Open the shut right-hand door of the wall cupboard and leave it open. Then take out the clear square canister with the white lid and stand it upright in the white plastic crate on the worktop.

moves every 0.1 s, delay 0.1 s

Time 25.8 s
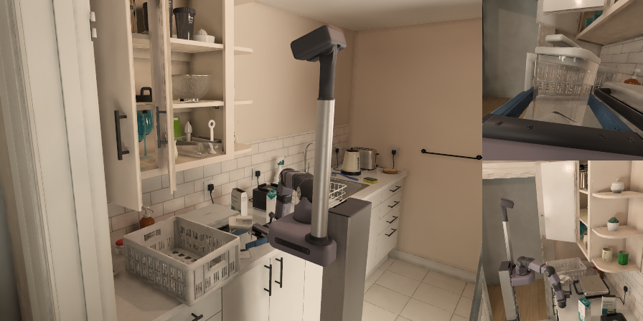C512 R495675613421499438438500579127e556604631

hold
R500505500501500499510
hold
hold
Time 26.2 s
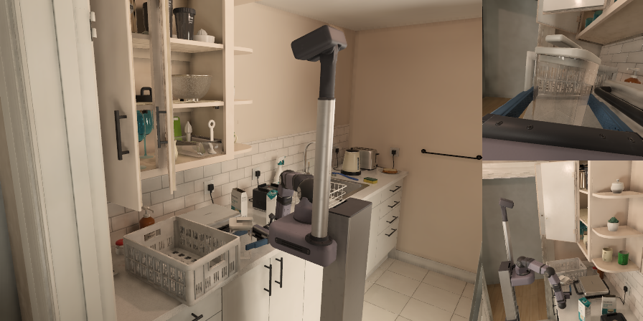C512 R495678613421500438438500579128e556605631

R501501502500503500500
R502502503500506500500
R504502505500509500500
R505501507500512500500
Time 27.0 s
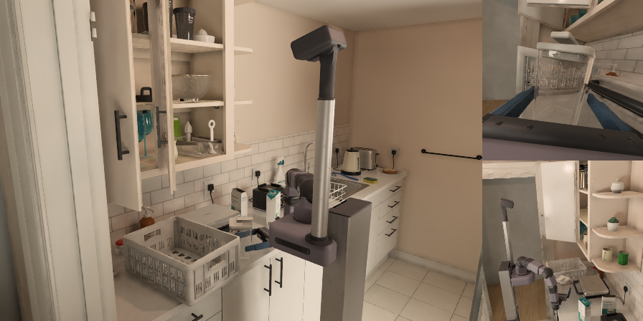C512 R498679616409500459459500591128e564603632

hold
hold
R499500499501504499500
R497499498501509497500
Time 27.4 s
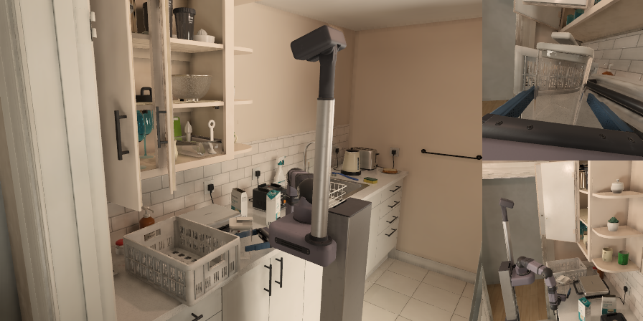C512 R498679617408500461461500592128e565603632

R494497498501512494500
R493496499502512491500
R492493499502510488500
R490491499502508486500
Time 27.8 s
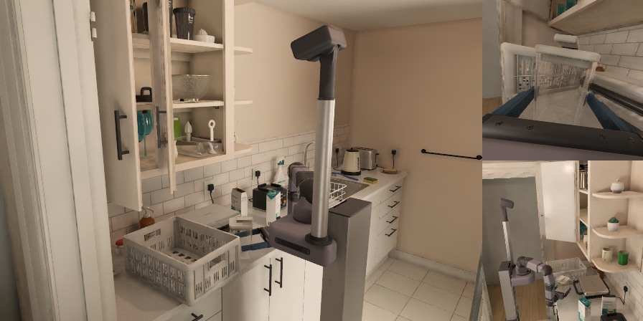C512 R496678616403509476476500597128e565595632

R490489500502506484500
R490488500502505483500
R491488500502504484500
R491488500502504484500
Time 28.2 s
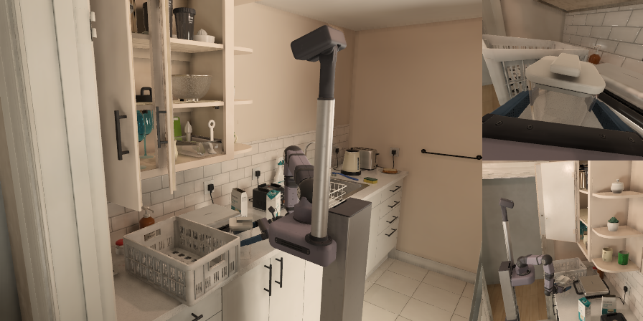C512 R491674616406533487487501599128e558573628

R491488500502505484500
R492488500502505484500
R493489500501504486500
R495492500501503490500
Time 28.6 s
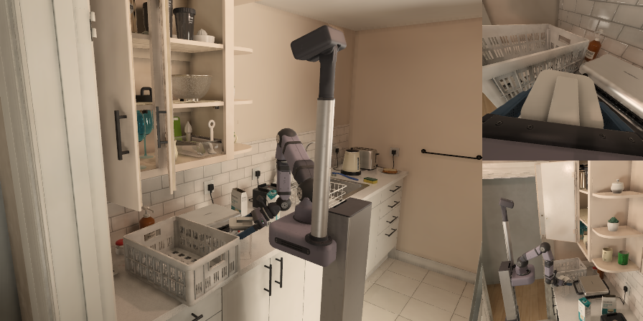C512 R488668616417555495494501600128e549552615

R498496500501502495500
hold
hold
hold
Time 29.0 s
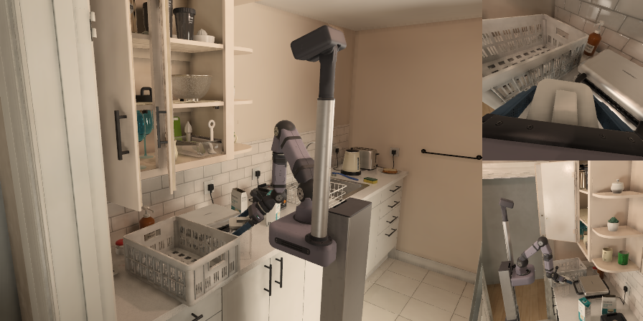C512 R487666616422563498497500600128e547545607

R499500500500500500460
R499500500500500500460
R500499500500500500460
R500500500500500500490
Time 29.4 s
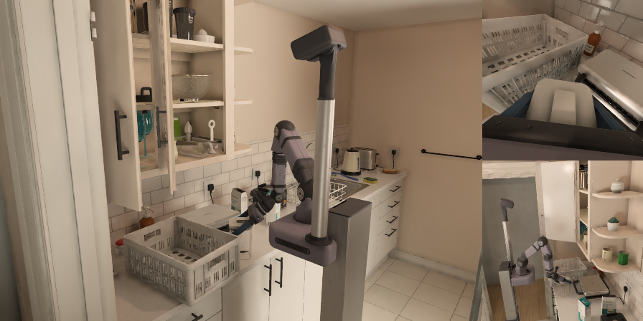C512 R486666616422563498497500600108e547545607

R500497500500500500490
R500486500500498500490
R500473499500497500500
R501459499500497500500
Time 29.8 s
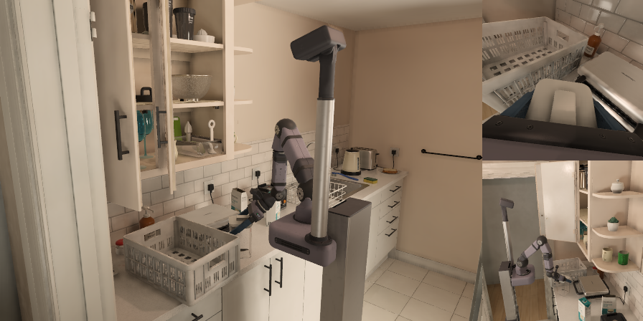C512 R486662616422563496496500600108e548543605

R501450499500496500500
R501446499501495500500
R500446499501495500500
R500447499500496500500
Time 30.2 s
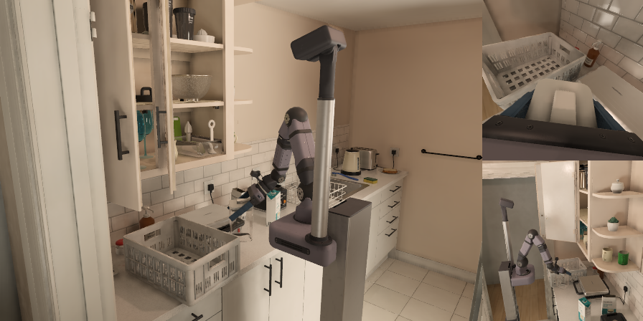C512 R487641615423563492489500599108e555530588

R498448498500496500500
R488454490500495501500
R476464480500495501500
R466480473500495501500
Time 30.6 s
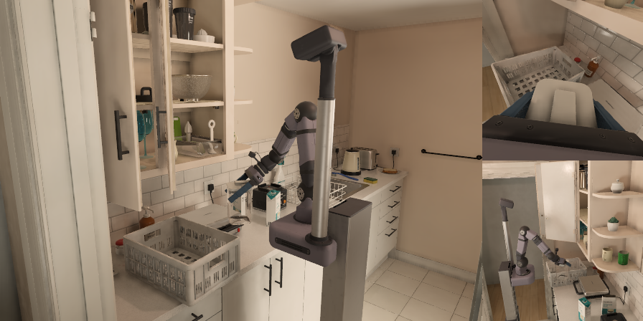C512 R483620612424563486483500599108e561524571

R461493469500496501500
R459498467500497501500
R459499467500497500500
R459499466500497500500
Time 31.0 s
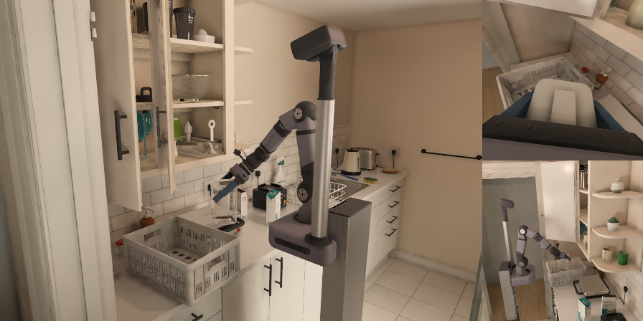C512 R466617598424563482477500597108e560523566

R459500466500497501500
R459500467500497501500
R460500467500497500500
R460499467500497500500
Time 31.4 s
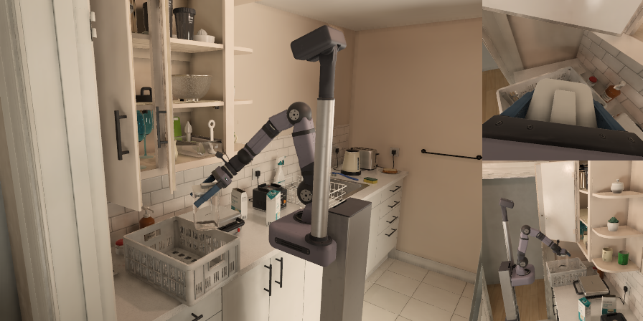C512 R448617583425563479473500596108e554524566

R461499468499497500500
R466500472
R474500479500498501500
R486499489
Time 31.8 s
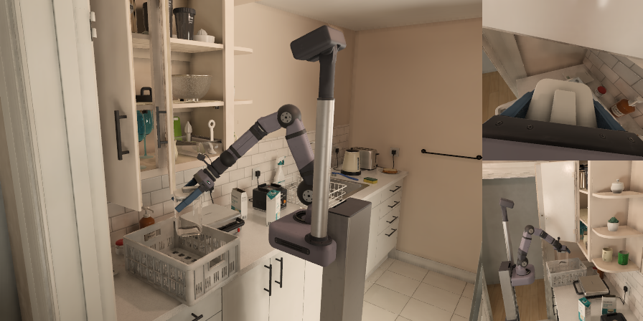C512 R432617569426563476469500595108e545527566

hold
R501500501
hold
R500500500500500499500
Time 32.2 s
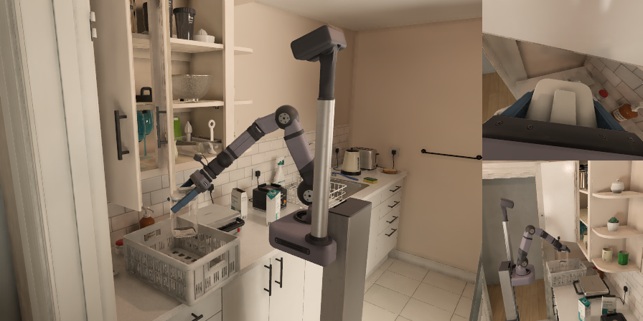C512 R430617568426562475468500595108e542527566

R500502500
R501510501
R501521501
R500532500
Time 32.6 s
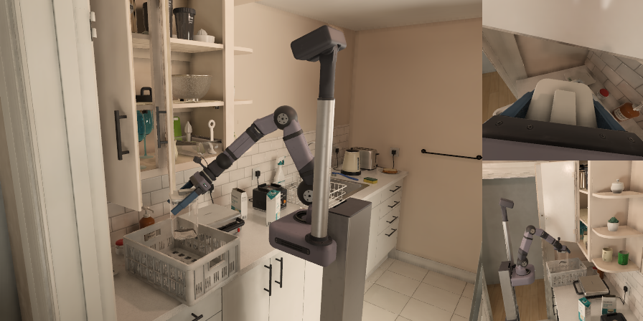C512 R430620568426563475468500595108e541528566

R501540500
R501542500
R501541500
R501541500
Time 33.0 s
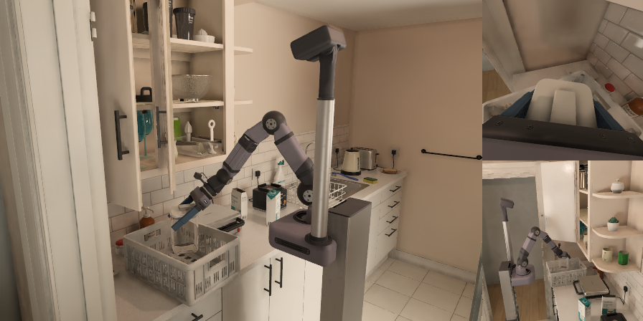C512 R430638568426563475468500595108e531533570

R501541500501500499500
R501539500
R501535500
R501525500
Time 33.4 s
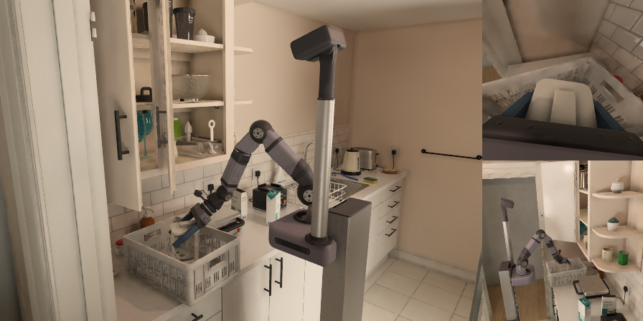C512 R430656568426563476468500595108e520542574

R501515500
R501509500
R501507500
R501504500
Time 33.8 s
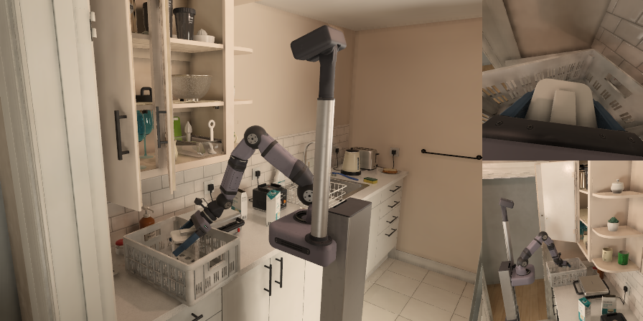C512 R431663568426563476468499595108e514548575

hold
hold
hold
R500500500500500500520
hold
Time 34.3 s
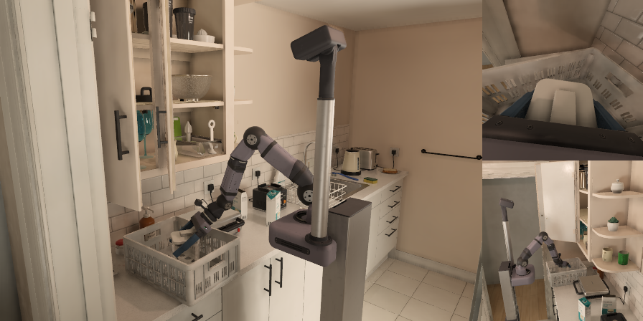C512 R431664568426563476468499595108e514548576

hold
hold
R503497501
R509490502
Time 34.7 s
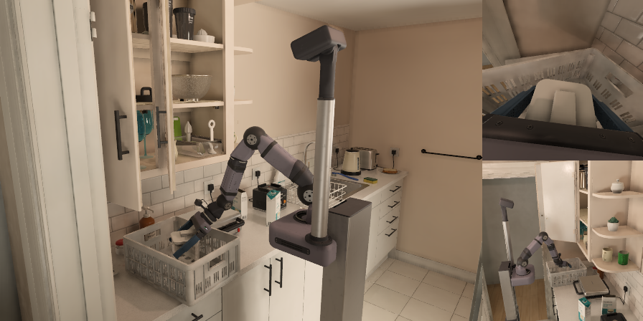C512 R431663568426563476469499595128e514548576

R515483504
R520478506
R522475508
R522474508500500499500
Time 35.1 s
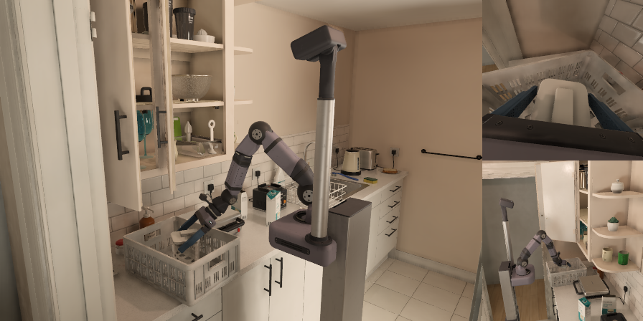C512 R436657570426563476469499595128e520542576

R525471508
R529466509
R529466508
R524472507
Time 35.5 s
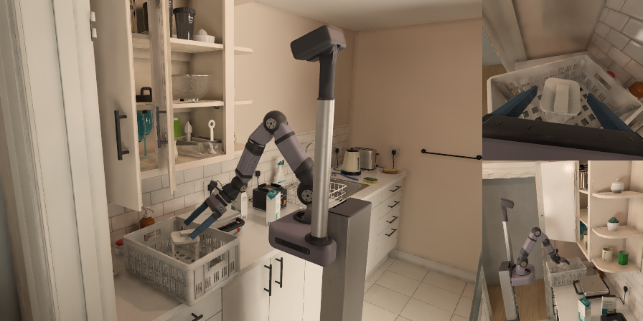C512 R447643574427564476469500595128e535532574

R515482505
R506492502
hold
hold
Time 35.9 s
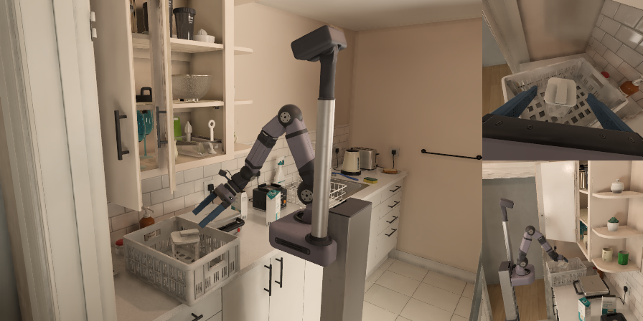C512 R455634576427564476469500595128e546527570

hold
hold
hold
hold
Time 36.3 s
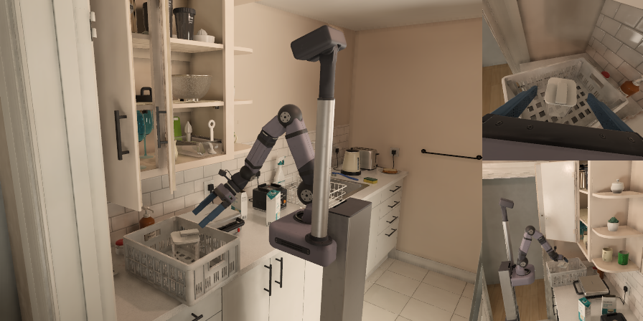C512 R455634576427564476468500595128e546527570

hold
hold
hold
hold
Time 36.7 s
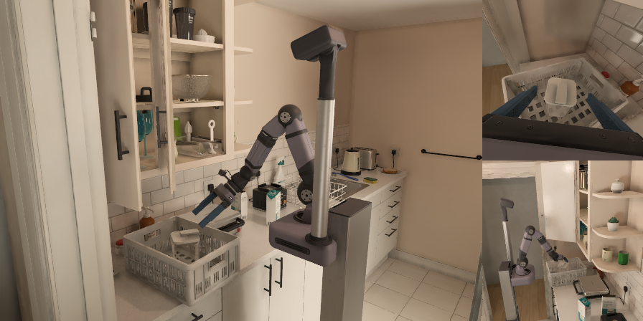C512 R455634576427564476468500595128e546527570

done
